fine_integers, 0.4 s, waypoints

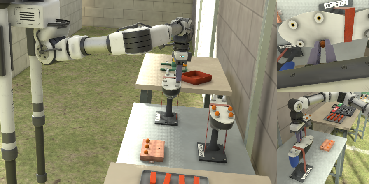R 724 208 911, 0 0 -100, -10 99 0, 13. Base. Camera 694 -1419 1390, -8 94 -32, 99 10 5
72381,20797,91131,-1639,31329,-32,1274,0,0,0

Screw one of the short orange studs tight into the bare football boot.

72488,20697,91194,13428,28424,97,0,36,68,-1
